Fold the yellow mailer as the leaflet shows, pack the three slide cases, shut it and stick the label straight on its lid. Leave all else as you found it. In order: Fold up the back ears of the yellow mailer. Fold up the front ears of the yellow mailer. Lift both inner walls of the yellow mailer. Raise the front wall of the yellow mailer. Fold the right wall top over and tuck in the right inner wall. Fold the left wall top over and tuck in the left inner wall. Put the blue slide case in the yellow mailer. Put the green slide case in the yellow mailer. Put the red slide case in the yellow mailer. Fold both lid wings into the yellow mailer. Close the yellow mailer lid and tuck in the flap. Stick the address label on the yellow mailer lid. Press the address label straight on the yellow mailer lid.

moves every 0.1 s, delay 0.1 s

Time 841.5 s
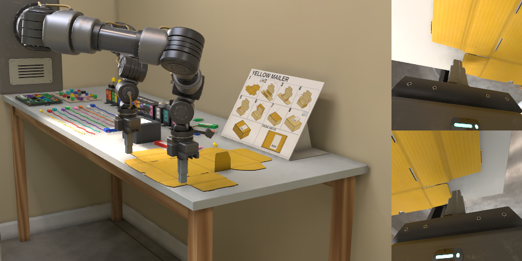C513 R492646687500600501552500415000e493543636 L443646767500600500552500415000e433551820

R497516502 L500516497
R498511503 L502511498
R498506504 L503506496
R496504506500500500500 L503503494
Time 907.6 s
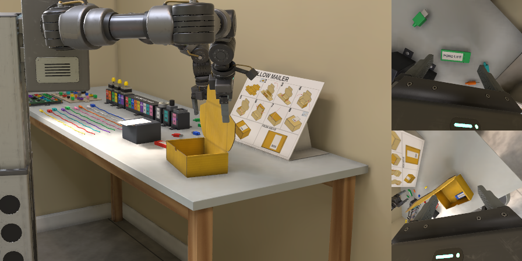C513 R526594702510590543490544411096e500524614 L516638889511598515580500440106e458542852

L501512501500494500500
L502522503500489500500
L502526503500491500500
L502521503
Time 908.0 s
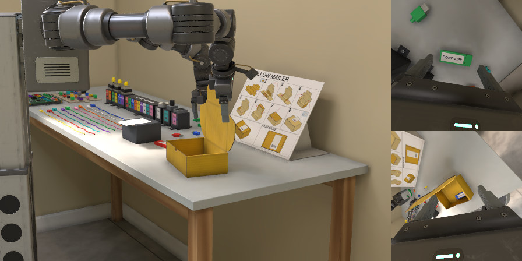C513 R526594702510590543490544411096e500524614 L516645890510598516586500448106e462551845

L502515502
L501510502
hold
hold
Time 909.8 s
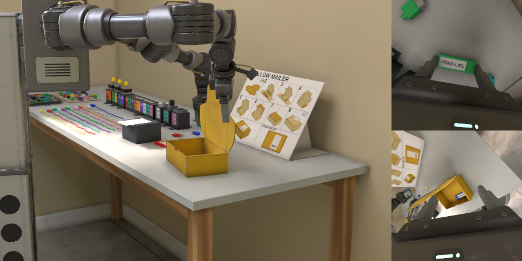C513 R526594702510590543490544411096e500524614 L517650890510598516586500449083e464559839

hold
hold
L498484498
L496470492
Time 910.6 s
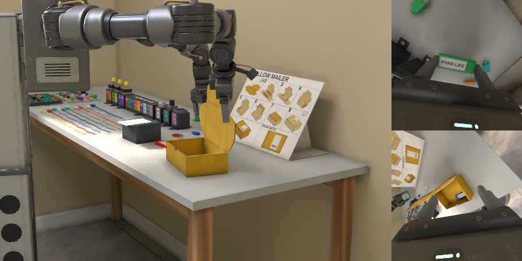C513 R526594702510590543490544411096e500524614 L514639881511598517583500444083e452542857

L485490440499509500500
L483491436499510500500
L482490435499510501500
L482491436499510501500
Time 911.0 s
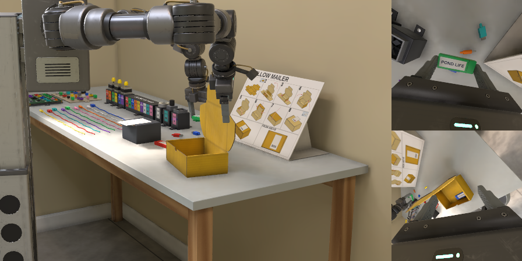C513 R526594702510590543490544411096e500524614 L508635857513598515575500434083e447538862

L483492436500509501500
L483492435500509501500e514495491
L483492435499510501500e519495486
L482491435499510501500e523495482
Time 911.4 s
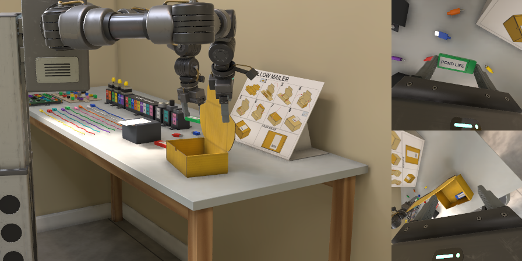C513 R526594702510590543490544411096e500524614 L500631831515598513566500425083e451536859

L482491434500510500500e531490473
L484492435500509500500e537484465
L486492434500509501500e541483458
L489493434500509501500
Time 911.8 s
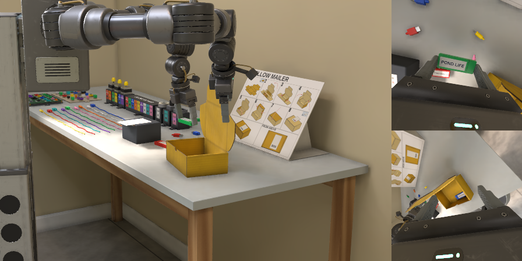C513 R526594702510590543490544411096e500524614 L493627805517598511555500416083e465531845

Re500499501 L492493433500509501500e539486444
L496495433499508500500e537484437
L501496433499508500500e532482434
L508499434500507500500e526493434
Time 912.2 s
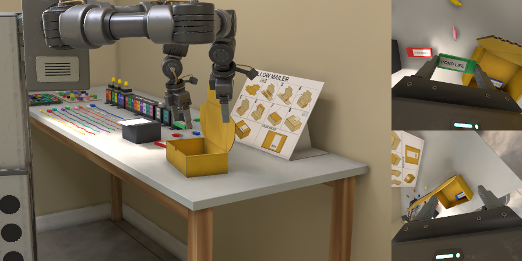C513 R526594702510590543490544411096e500524614 L491625778518598509544500410083e480526820

L516500436500506500500e520500437
L521502437500505500500e514504441
L524503441499504500500e510505445
L523503448499503500500
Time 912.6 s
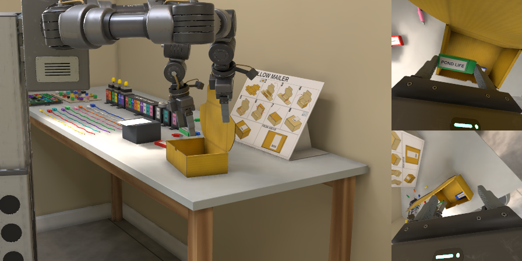C513 R526594702510590543490544411096e500524614 L497625752518598508537501407083e487527795

L519501459499503500500
L510503477
hold
hold
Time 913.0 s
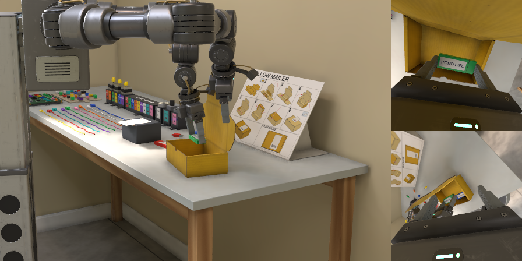C513 R526594701510590543490544411096e500524614 L504626737517598507534500406083e487528785

hold
hold
hold
L500515499
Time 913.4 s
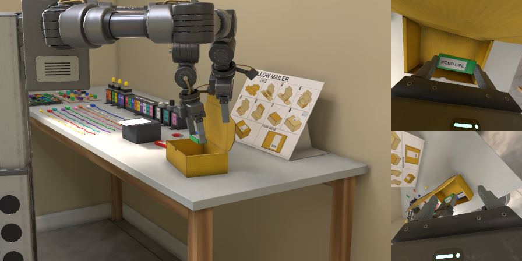C513 R526594702510590543490544411096e500524614 L504626738518598506534500406083e487528786

L500530500
L499541500
L500540501500500499500
L500536501
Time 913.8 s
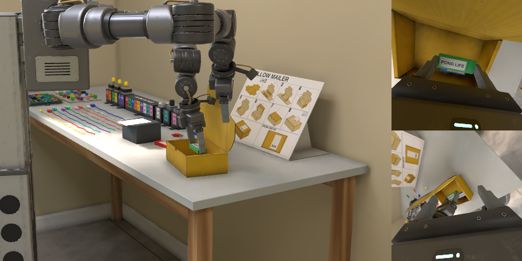C513 R526594702510590543490544411096e500524614 L504638738517598506534500406083e487539784

L500527500
L500517500
L499510500500500500511
L499505500
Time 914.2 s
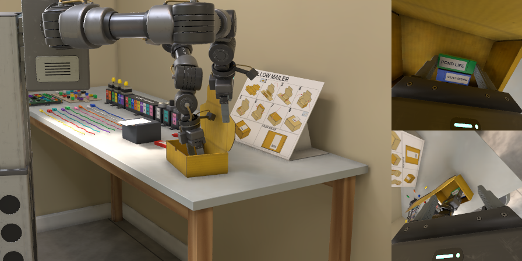C513 R526594702510590543490544411096e500524614 L504648738518598506534500406083e486545783

L500502500
hold
hold
hold
L500483500
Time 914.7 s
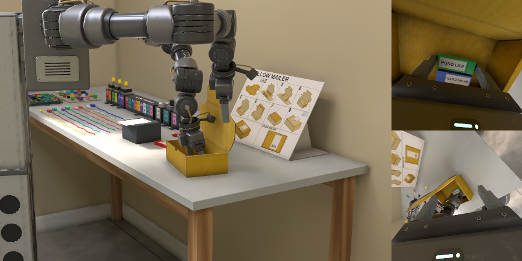C513 R526594702510590543490544411096e500524614 L504649738518598506534500406094e486546783

L499466500e504473503
L497450502500498500500e505459508
L491446506500495500464
L477453516500487500500e501460513
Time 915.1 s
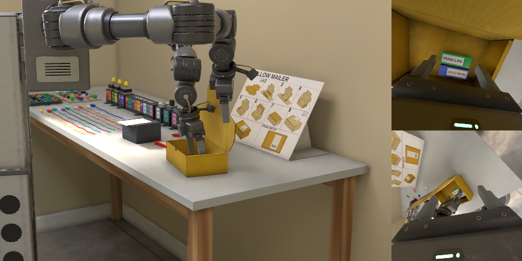C513 R526594702510590543490544411096e500525614 L503635738518598507536500407094e487533786

L463467527500478501500e499465513
L456483539500469501500e498472517
L458495547500463501500e497482521
L468503552500459501500e496494530
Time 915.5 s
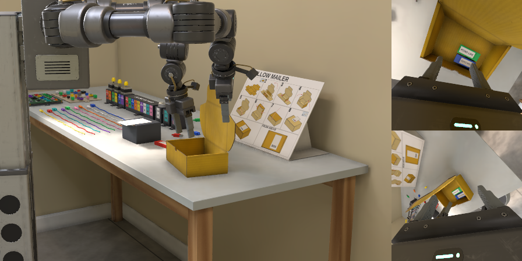C513 R526594702510590543490544411096e500524614 L491623748516598511559499419059e487522790

L476508555500457501500e495503539
L482514557500457501500
L486516558500457501500
L489517557500457500500
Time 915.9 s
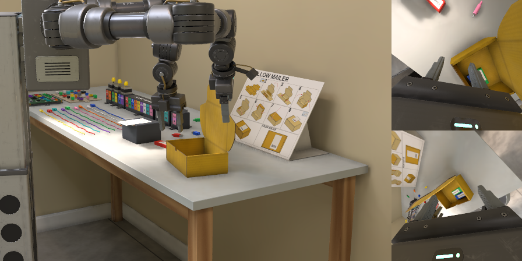C513 R526594702510590543490544411096e500524614 L480627772505598518596500473058e483524811

L491518557500457500500
L492518556500458500500
L492518555500459501500
L493515549500463500500
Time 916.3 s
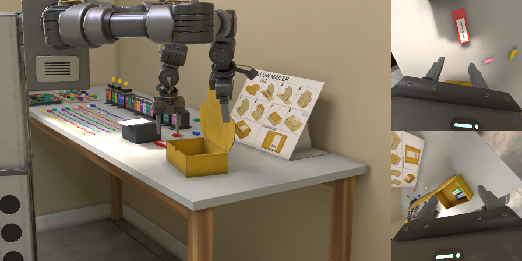C513 R526594702510590543490544411096e500524614 L476634795494598518594500533058e473530834

L494512539500471500500
L497507522500483500500
L499502507
L500499500501499500500
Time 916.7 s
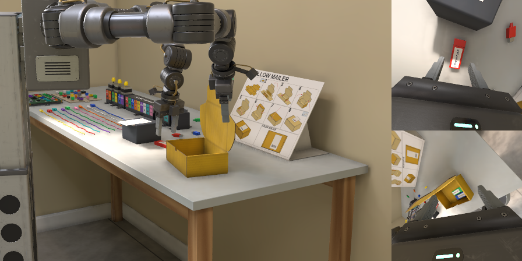C513 R526594702510590543490544411096e500524614 L474638809488598514577501564058e467533844

hold
hold
L498510502
L496520504500501500500
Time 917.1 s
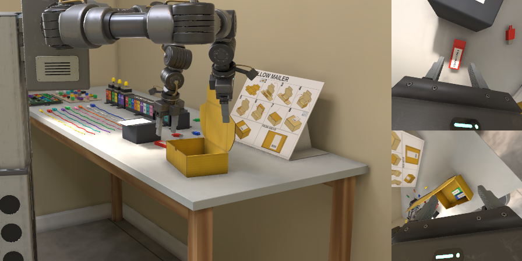C513 R526594702510590543490544411096e500524614 L474638809488598515577500564058e467534843

L496525505
L497523504
L498517502
L498511502
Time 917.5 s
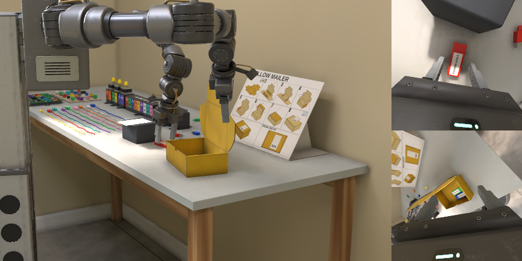C513 R526594702510590543490544411096e500524614 L473648810487598515578500563058e466541843

L499505501
hold
hold
L500500500500500500470
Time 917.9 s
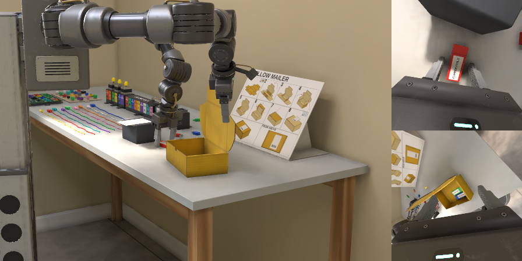C513 R526594702510590543490544411096e500524614 L472650811488598515578500563058e466542843

hold
hold
hold
hold
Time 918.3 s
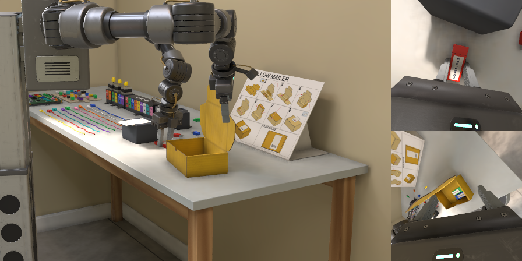C513 R526594702510590543490544411096e500524614 L472650811488598515578500563031e466542843

hold
L500500500500500500496
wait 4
L501482497500502500500
L503465490500507500500
L510459472500520500500e518470481
L517464454500534500500e530472460
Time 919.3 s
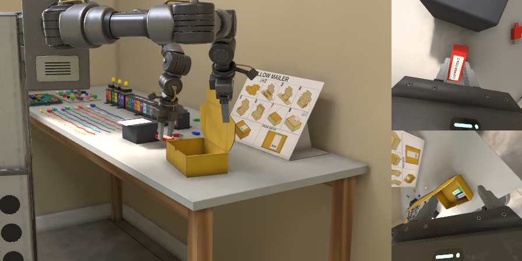C513 R526594702510590543490544411096e500524614 L474639806490598516585500553031e469534841

L521471444501543500500e534477447
L522475443501545500500e530479444
L521483447500546501500
L520487452500547500500
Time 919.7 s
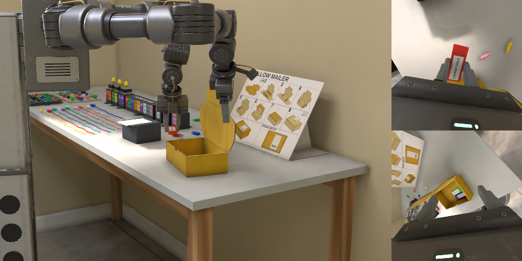C513 R526594701510590543490544411096e500523614 L483629784501598519600500493031e481525819

L517493458500547500500
L518494460500547500500
L518496461500547500500e506494475
L517498462500547500500e505495477
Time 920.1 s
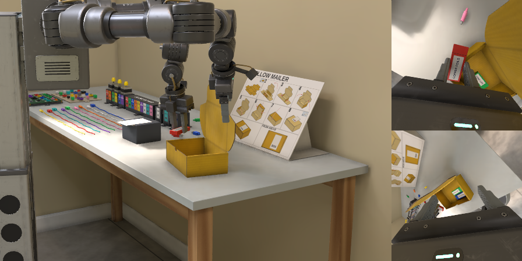C513 R526594702510590543490544411096e500524614 L490626767512598515574501433031e485523806

L513499468500541500500e503495485
L511498474499534499500e502497488
L506500485499521499500
hold
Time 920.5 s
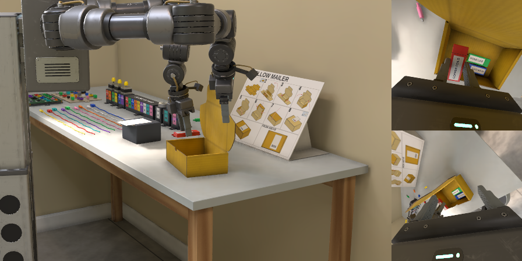C513 R526594702510590543490544411096e500524614 L495626756518598507535500406031e486522800

hold
hold
hold
L500515500
L500530501
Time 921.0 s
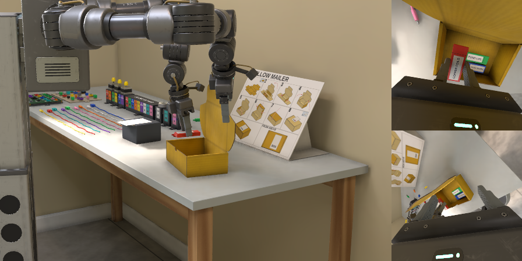C513 R526594702510590543490544411096e500524614 L495626756518598506534500406031e486524800

L500540501
L500540501500500500500
L500536500
L499527500
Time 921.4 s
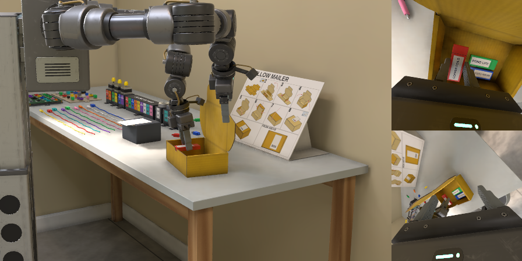C513 R526594702510590543490544411096e500524614 L495642756518598506534500406031e486537799

L499518500
L500510500500500500513
L500505500
hold
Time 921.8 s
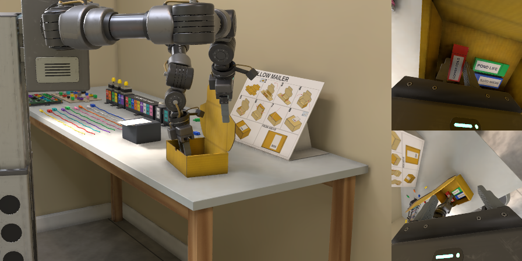C513 R526594702510590543490544411096e500524614 L495649756518598507534500406031e485542799

hold
hold
hold
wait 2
R500498500 L500498500e501494498
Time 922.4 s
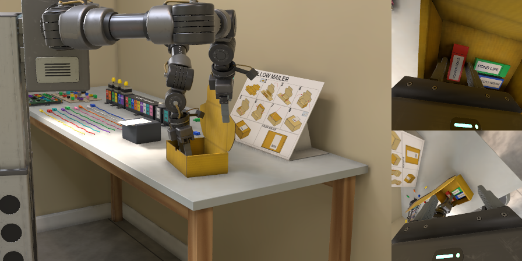C513 R526594702510590543490544411096e500524614 L495649756518598507534500406044e485542799

R500491500e500491500 L500491500e501488498
R500482500e500483500 L500482500e500481499
R499475500e500477500 L500475500e500476501
R499472500e500474500 L500472500e500473501
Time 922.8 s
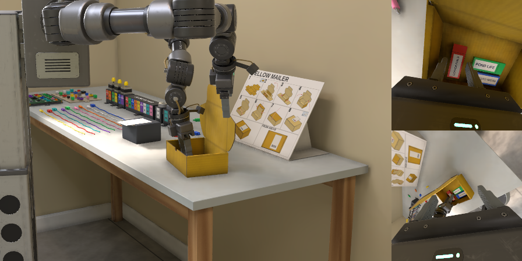C513 R526587702510590543490544411096e500518614 L495643756518598507534500406044e486535798

R499473500e500474500 L500473500e500474500
R500477501e500476500 L500477500e500477500
R500484500e500481500 L500484500e499482499
hold
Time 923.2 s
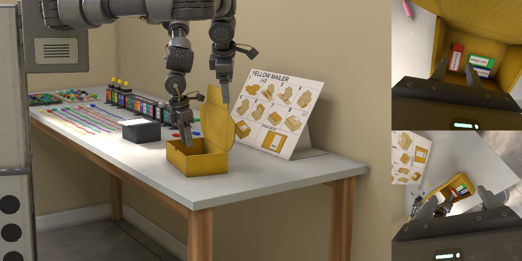C513 R526578702510590543490544411096e500508614 L495633756518598507534500406044e486525798

hold
hold
hold
hold
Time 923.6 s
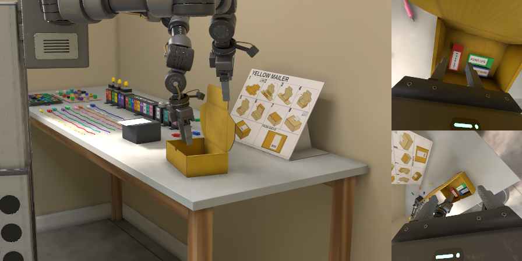C513 R526578702510590543490544411096e500508614 L495633756518598507534500406044e486525798

R498499503499499500464 L499496501500500500540
R493499517496496497500 L499482505498498499540
R487500533491492494500 L498466511495496498540
R480500549487488492500 L497456526489491497540
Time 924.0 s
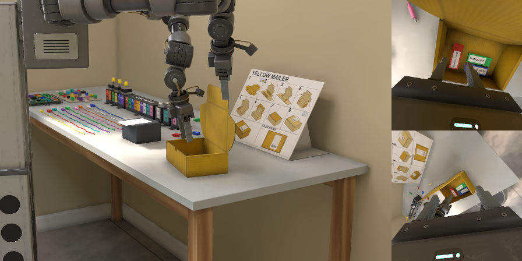C513 R523578707511592539496539408074e503506622 L495626757519598504536497407060e485520803

R477500557484486491500 L496453540484486496536
R475498562483485490500e511475595 L495452548481483495500e463470592
R475499562484485490500e499466600 L494452548481483494500e449474590
R481499560484485490500e488468600 L497452547481483494500e437480586
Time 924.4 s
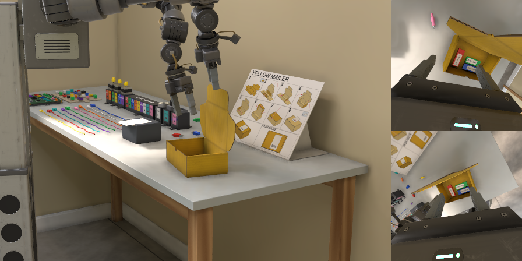C513 R514578732517596520520517403060e508496659 L493607775527595486554473420096e471508837

R490501555486486491500e479475593 L503455542482484495500e433487575
R509504542490491494500e480485567 L518471531487488496500e452495546
R526506527496496497500e488497536 L531490518493494498500
R525505511 L527501506
